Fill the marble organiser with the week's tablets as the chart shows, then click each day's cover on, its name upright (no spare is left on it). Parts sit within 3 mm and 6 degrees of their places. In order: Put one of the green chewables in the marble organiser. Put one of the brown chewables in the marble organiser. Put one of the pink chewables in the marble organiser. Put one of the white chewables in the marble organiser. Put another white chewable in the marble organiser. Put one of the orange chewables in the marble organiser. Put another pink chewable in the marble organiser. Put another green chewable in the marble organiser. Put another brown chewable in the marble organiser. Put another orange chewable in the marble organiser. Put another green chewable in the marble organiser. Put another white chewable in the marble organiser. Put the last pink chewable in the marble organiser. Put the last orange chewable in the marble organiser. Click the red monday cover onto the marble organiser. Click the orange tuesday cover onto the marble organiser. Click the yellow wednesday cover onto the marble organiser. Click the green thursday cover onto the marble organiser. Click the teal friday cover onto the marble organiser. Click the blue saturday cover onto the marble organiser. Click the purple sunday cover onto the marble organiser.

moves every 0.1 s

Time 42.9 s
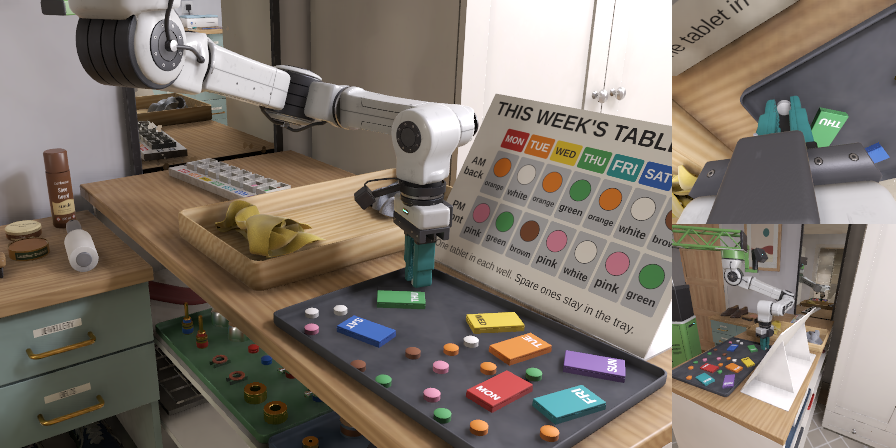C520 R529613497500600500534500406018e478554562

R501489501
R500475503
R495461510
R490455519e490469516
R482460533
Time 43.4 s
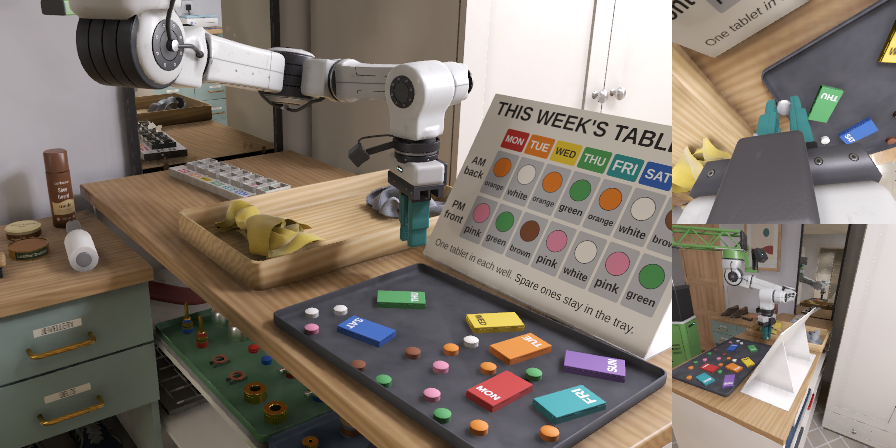C520 R526595502501600500534500406018e476546566

R475472544
R469487553
R467497557e437490523
R466502559
R466502559
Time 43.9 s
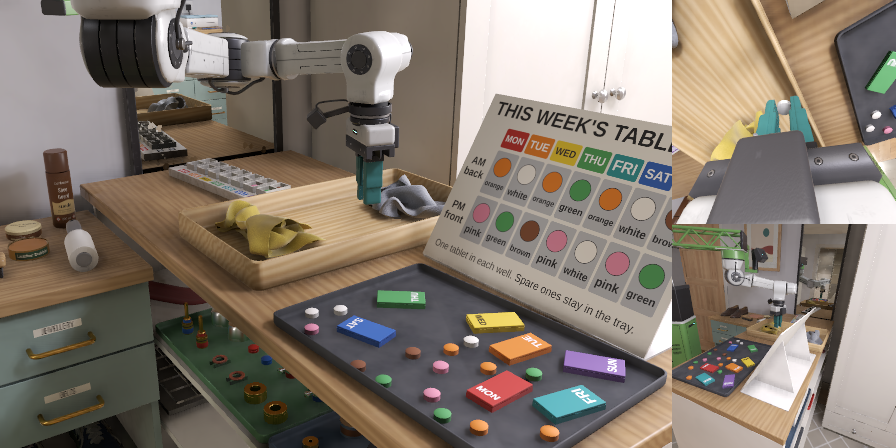C520 R509590530500600500534500406018e446540578

R465502559
R466502559e435491502
R466502559e441489497
R466502559e444489494
R466502559
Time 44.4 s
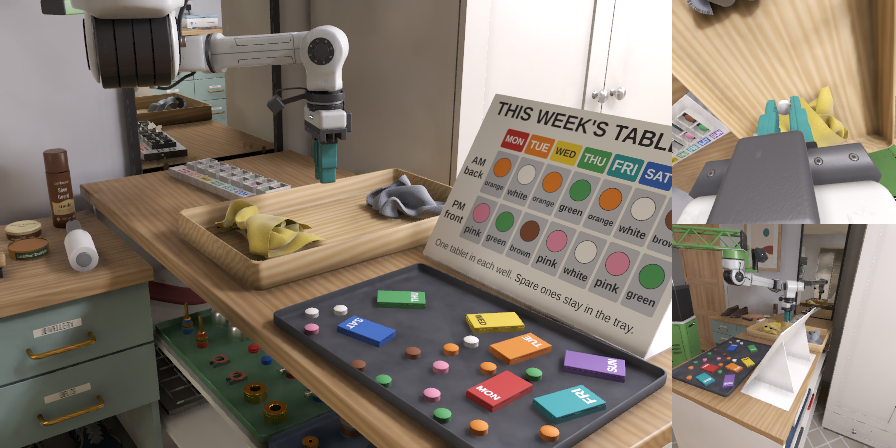C520 R490590561500600500534500406018e412538578

R466502559
R467501559
R466502559e466490489
R466502559e472490490
R466503558e479490492
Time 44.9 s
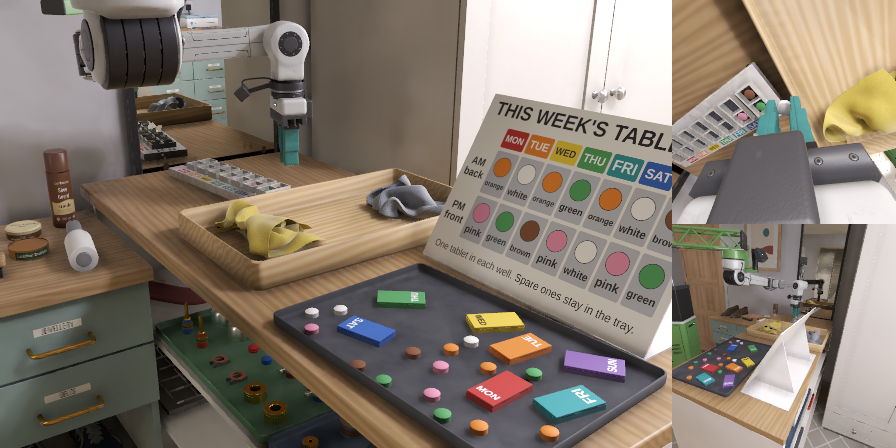C520 R472590591500600500534499406018e393536572

R468508555e483494493
R472516550
R479524538
R486529526
R494527513
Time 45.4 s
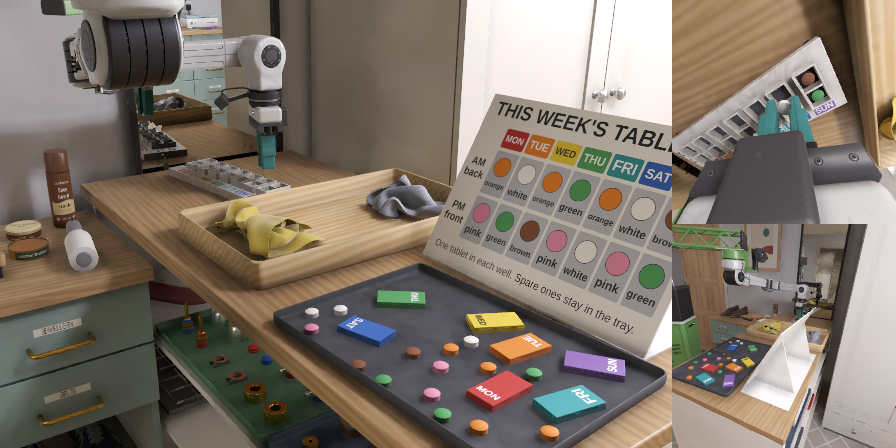C520 R459600611500600500534500406018e389539570

R499521505
R501512501
hold
hold
hold
R500506501
